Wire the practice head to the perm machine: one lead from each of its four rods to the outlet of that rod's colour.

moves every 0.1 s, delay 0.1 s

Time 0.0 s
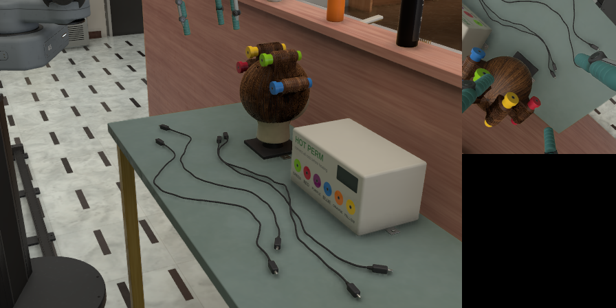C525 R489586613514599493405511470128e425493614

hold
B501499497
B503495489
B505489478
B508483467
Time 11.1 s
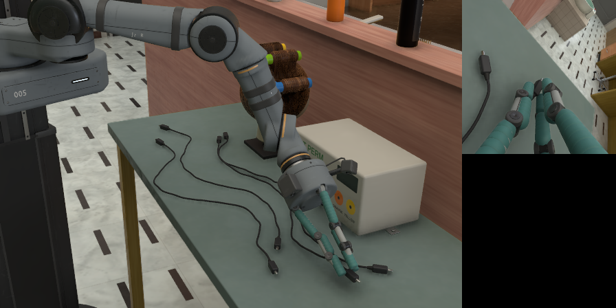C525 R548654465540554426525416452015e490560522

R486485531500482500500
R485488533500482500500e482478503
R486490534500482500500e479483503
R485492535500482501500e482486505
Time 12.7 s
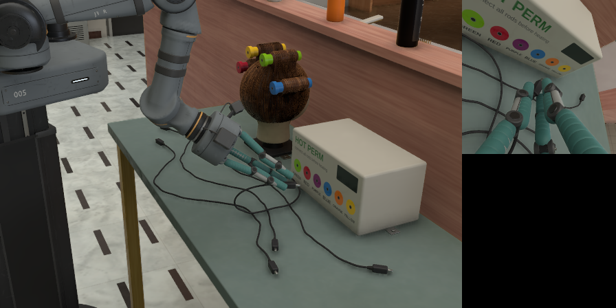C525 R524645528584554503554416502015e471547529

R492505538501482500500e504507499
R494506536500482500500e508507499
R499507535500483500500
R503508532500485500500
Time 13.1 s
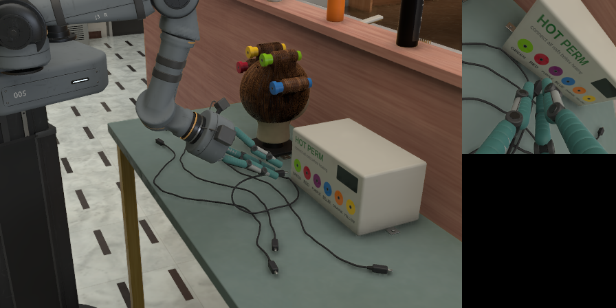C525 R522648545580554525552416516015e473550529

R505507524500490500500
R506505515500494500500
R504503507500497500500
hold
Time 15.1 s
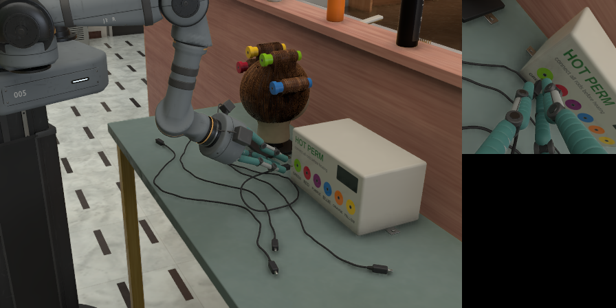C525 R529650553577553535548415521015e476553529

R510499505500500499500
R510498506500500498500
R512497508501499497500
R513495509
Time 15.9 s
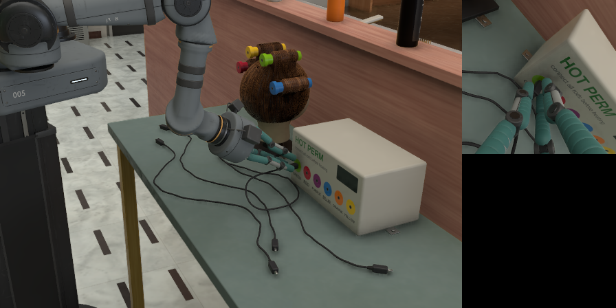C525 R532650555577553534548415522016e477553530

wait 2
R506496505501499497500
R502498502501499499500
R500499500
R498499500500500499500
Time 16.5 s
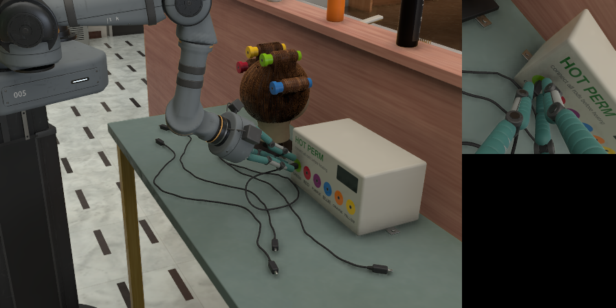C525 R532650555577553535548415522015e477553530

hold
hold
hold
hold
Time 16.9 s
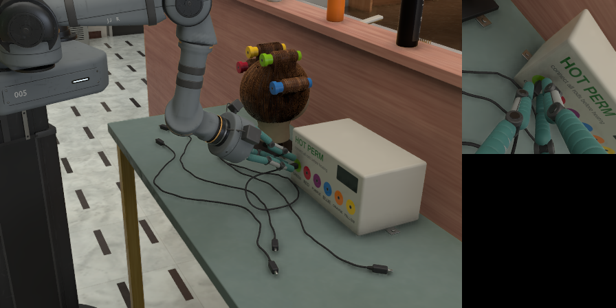C525 R532651555578553534548415522015e477553530

R499499500501499500512
R500499500
R501499500500500500500
hold
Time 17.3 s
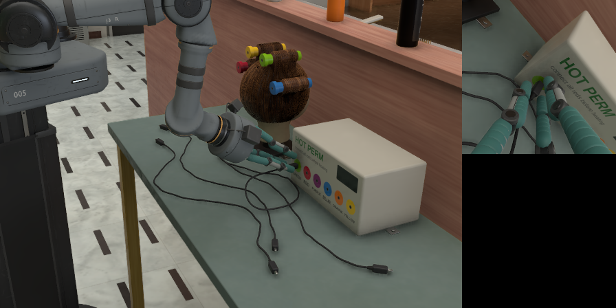C525 R532650555578552535548415521028e477553530

hold
hold
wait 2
R495496495500501500500
R491492488500502500500
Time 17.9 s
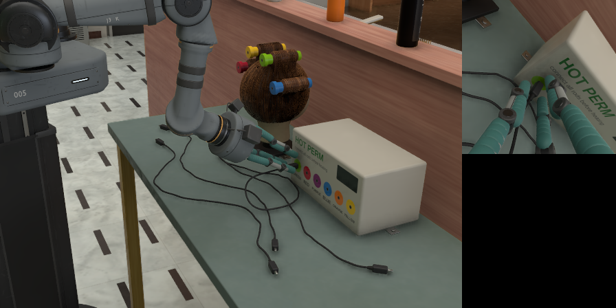C525 R531649553578553534548415521028e476552530

R488487477500505500500
R488485467500508500500
R493486459500509500500
R499489454500510500500
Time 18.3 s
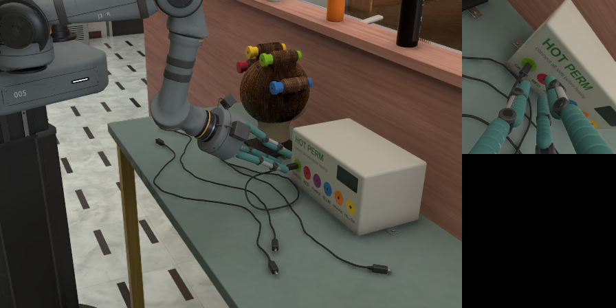C525 R527643538581553525551415515028e473546523

R505492451500511500500
R509494452500512501500
R513496452500512501500
R515498452500512500500
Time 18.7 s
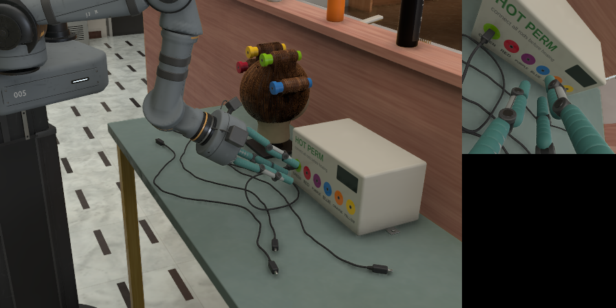C525 R531641517584554511553416506028e471543511

R516501452500512500500
R518503452500512500500
R519505455499511500500
R520507456499511501500
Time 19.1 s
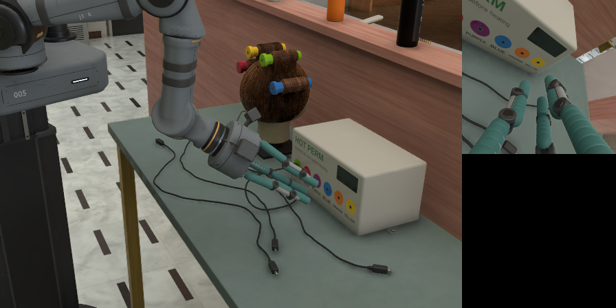C525 R538643497584554496554416497028e471544502

R522510457500511501500
R523514460500512500500
R523518465499511500500
R521521473499510500500
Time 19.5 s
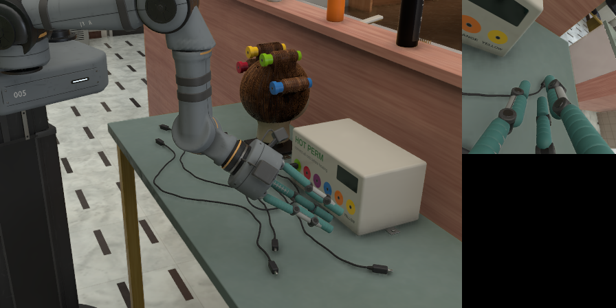C525 R547648481583554484553416490028e473551496

R516518482500507500500
R511514491500504500500
R505507496
hold
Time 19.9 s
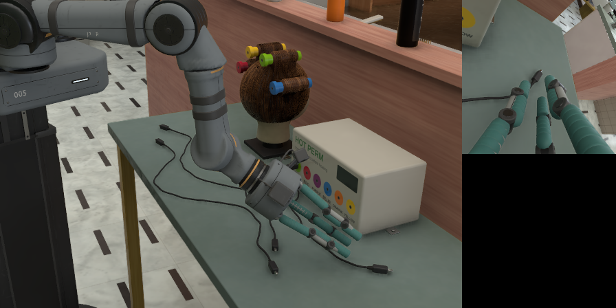C525 R552654476581554478552416486028e476558496

hold
R500500501
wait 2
R501500501
hold
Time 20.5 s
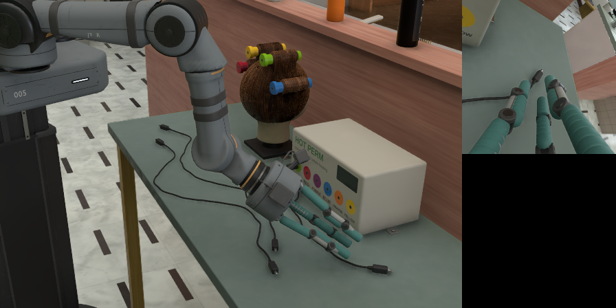C525 R552654476581554478552416486028e476558496

hold
hold
R504503499
R509506497
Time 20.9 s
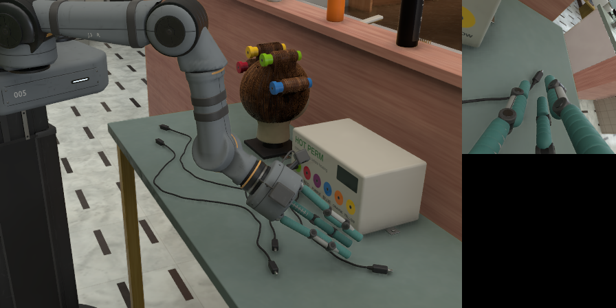C525 R553655476581554478552416486028e476559496

R516511495500500501500
R521514493
R521514493
R517512495
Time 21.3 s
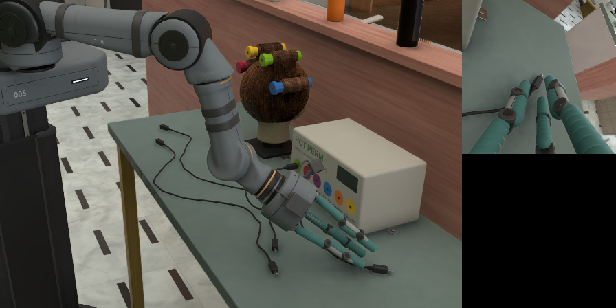C525 R562661473581555478553416486028e478566496

R511508497
R506504498500501500472
R503503499
R502504499
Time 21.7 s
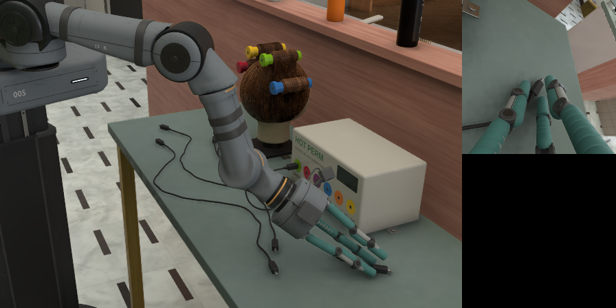C525 R564662472581555478553416485020e478570496

R502504499
hold
hold
hold
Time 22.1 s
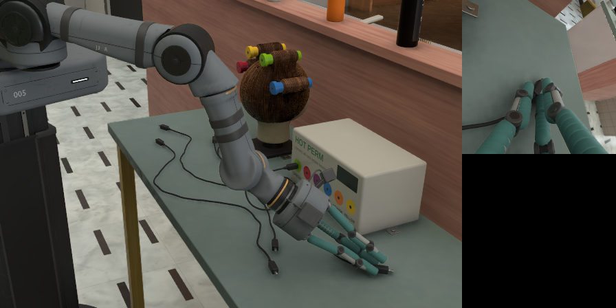C525 R564663472581555478553416485016e479570496

hold
hold
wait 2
R499495501500498500500
R497486504500496500500
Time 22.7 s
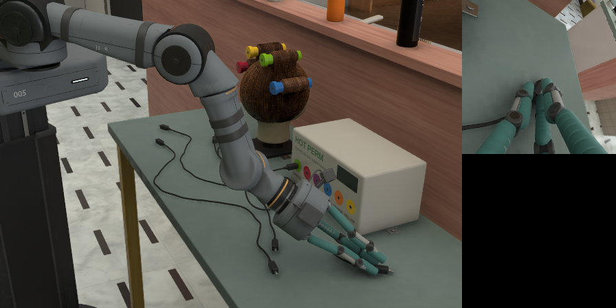C525 R564661473581555479553416487015e478570496

R492475509500493500500
R485469517500489500500
R479470525500486500500
R474475531500485500500
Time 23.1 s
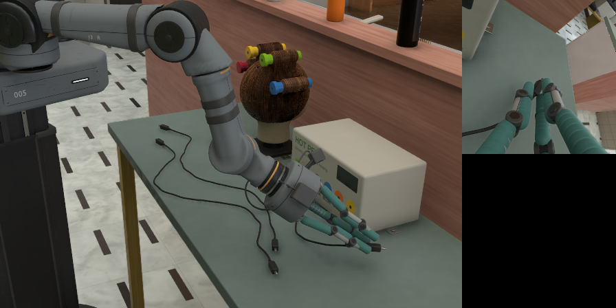C525 R557649481583555492554416496015e475556493

R471482535501485500500
R471489538501484500500
R471494541501484500500
R471498543501484500500
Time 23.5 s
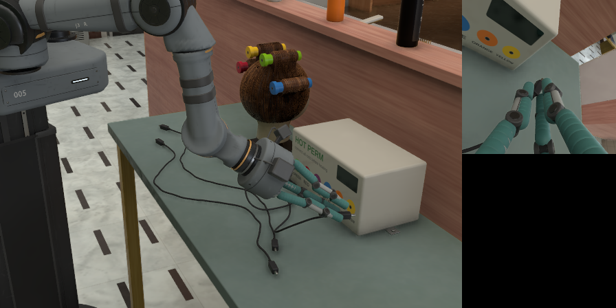C525 R544644497583555511554416507015e470547493

R473503544500484500500
R477506544500484500500
R486509543500486500500
R495512539501488500500
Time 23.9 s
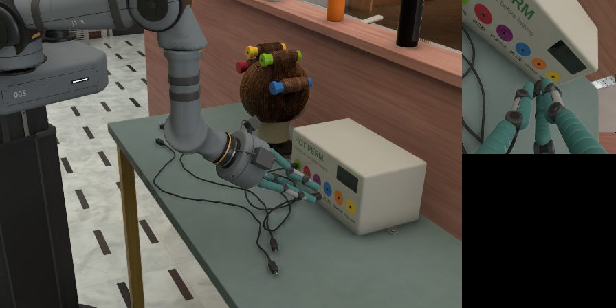C525 R537647516579555528551416519015e470548496

R502511529501491500500
R505507517500494500500
R504503506
R501501502
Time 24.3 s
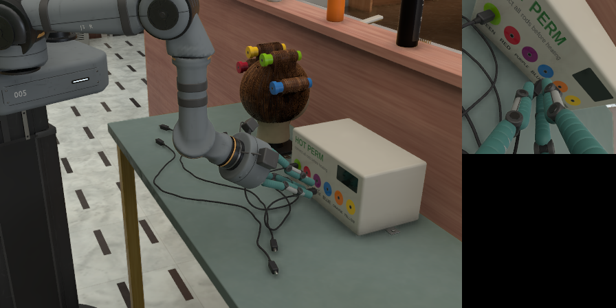C525 R538650522577554534550416522015e472552499

hold
hold
hold
R500500499
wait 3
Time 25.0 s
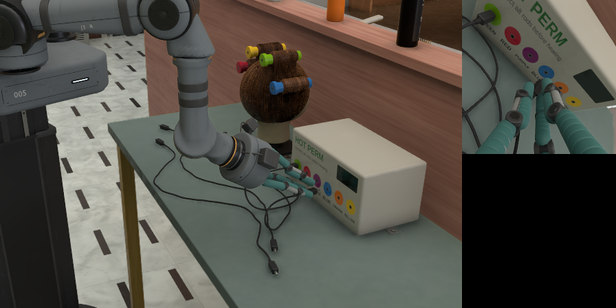C525 R538650522577554534550416522015e473552499

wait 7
R504500502500500501500
R508500504
R511500506
R512500507500499500500
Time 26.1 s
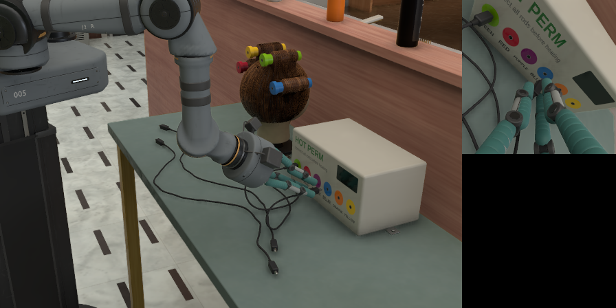C525 R541650523576555534551417522015e474552501

R513499508500499499500
R512499507500499498500
R513496509
R511495509501499497500
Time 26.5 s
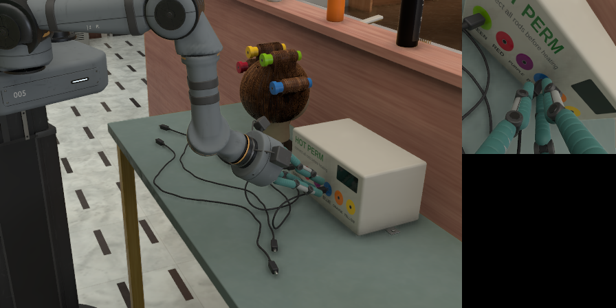C525 R545650525576555534550417523016e475553503

R509495508
hold
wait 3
R505497505501499498500
R501498501500500499500
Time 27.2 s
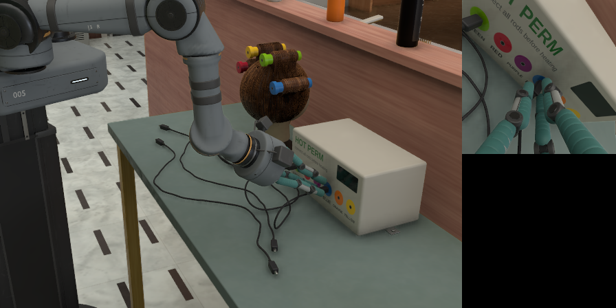C525 R545650525576555534551417522016e475553503

R499498500
R498498500
hold
R498498500501499500500
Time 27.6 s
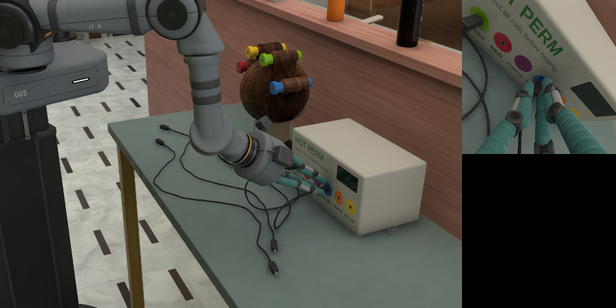C525 R545650525576555533550417523015e475552503

hold
hold
hold
R498498500500500499512
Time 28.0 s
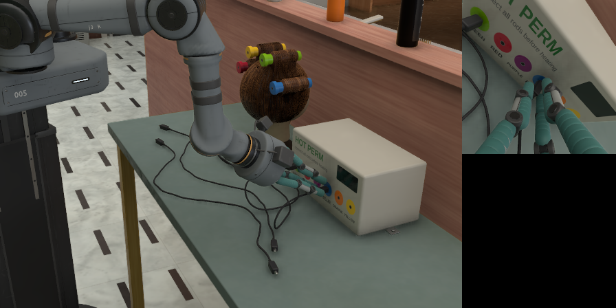C525 R545650525576555534551417522015e475552502

R499498500
R500499501
hold
hold
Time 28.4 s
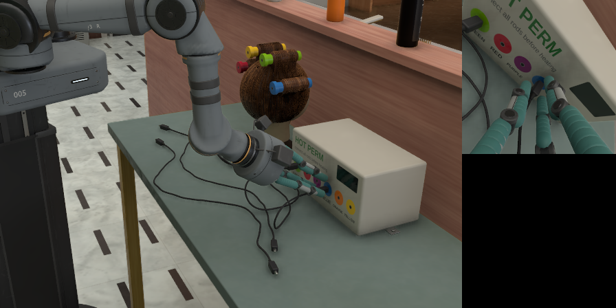C525 R545650526576555534550416522028e475553502

hold
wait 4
R500499499
hold
hold
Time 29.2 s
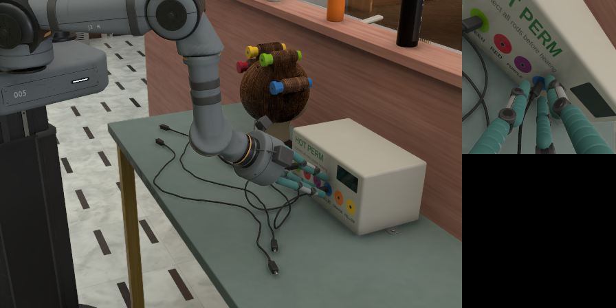C525 R545650525576555534550416522028e475552502

hold
R496498498500501500500
R491495496500504500500
R487492493500509500500
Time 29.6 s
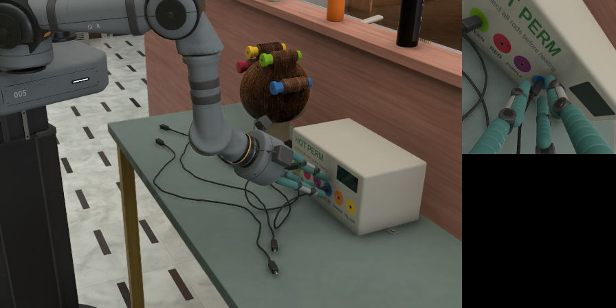C525 R544649524577555533550416522028e474551502

R484490492500513500500
R483491491500516500500e498488521
R484492491500518500500
R485494490500519500500
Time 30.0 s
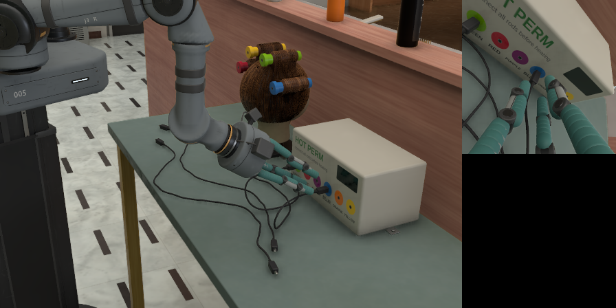C525 R537645521582555517554416511028e473546511

R485494490500519500500
R484493490500519500500
R484494491499519500500
R484494491499519500500
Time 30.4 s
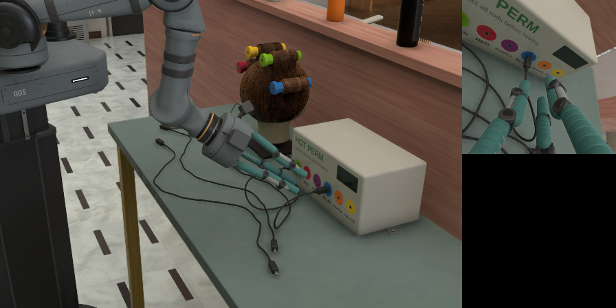C525 R529642516583555491555417494028e471543524

R484495491500520500500
R484495491500520499500
R483495491499519500500
R482495491499519500500
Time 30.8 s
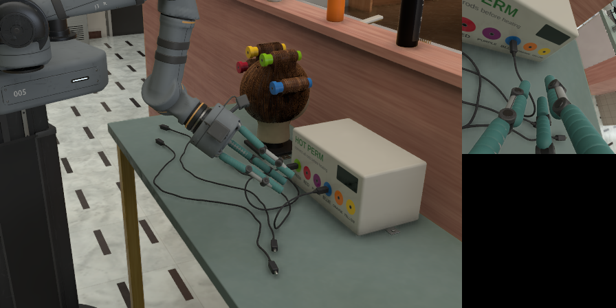C525 R521640512577555468551417479028e468540538

R482496491500520500500
R482497491500520500500
R482498491500519500500
R483500492500519500500
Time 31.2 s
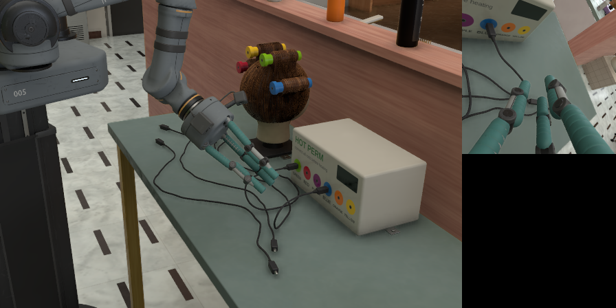C525 R513638508565555448543417466028e467539548

R486503492499519500500
R492507495499518500500
R499511498500518499500
R505513501500518500500
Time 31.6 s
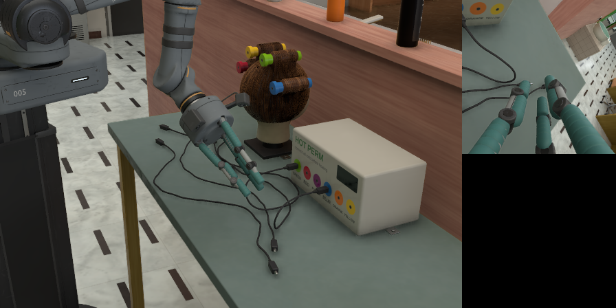C525 R509641506549555432532416456028e471542555

R509513503500518500500
R511513504500518500500
R511513504500518500500
R511512503500518500500
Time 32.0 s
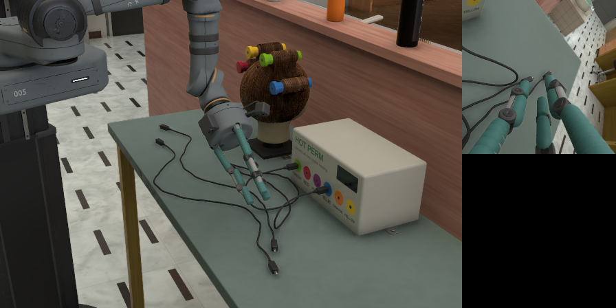C525 R513646507531555422521416449028e480549559

R512512503500518500500
R511514502500517499500
R509514501500515499500
R506511499500511500500
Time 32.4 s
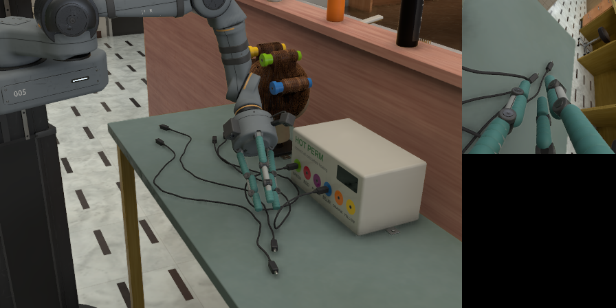C525 R518652508509554417507416446028e488560560

R503507499500506500500
R501503499500503499500
hold
hold
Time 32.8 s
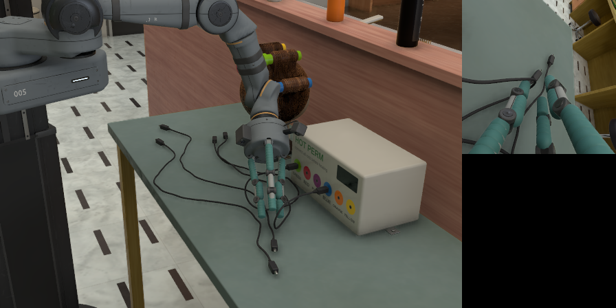C525 R519654508501554416501416446028e490564560

hold
hold
R500503496500497500500
R500507490500495500500
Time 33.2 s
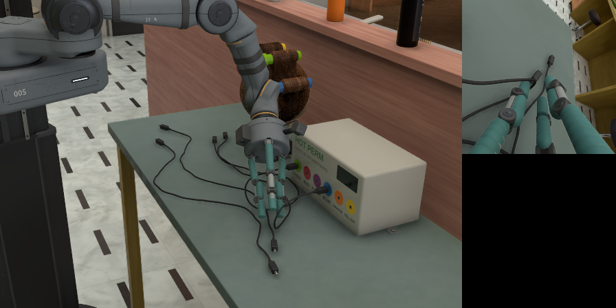C525 R519655507503554416502416446028e489564560

R499511483500492500500
R498514478501490500500
R499514479501491500500
R500512482500494500500
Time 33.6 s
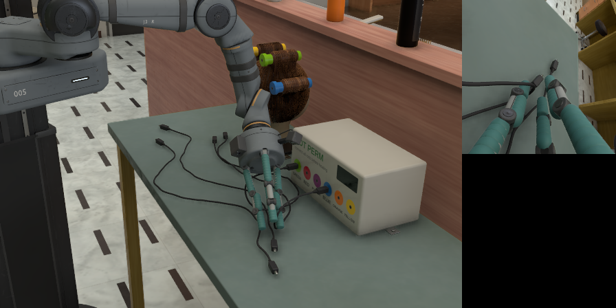C525 R518659500512555417508416446028e488565553

R501508488
R501505493500500500472
R500503496
R500504496
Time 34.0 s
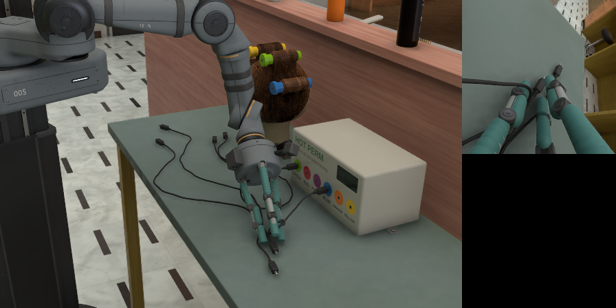C525 R519662496516554418510416447024e488567551

R499504496500500500500
hold
hold
hold
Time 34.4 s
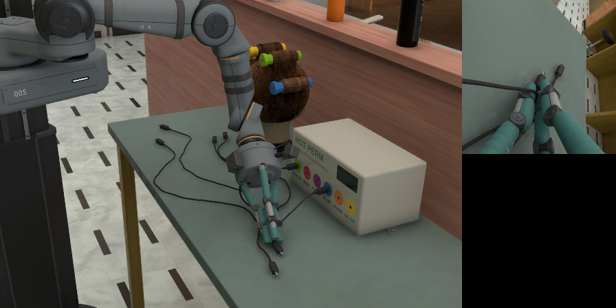C525 R519663496516554418510416447009e488568551

hold
hold
hold
hold
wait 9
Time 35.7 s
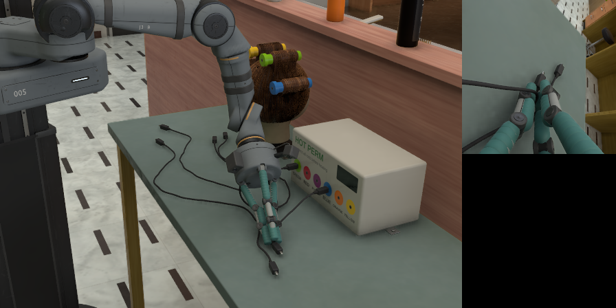C525 R519663495516554418510416447008e488568551

hold
hold
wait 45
R500499500500500500520
R500497500
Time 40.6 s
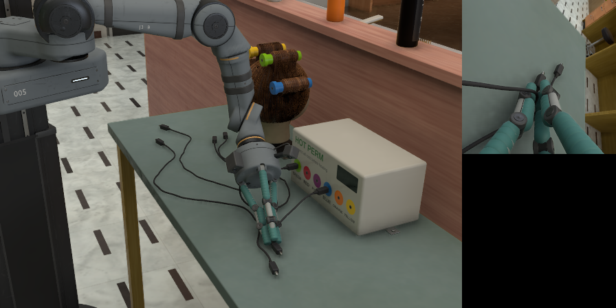C525 R519663495516554418510416447008e488568551

hold
hold
hold
hold
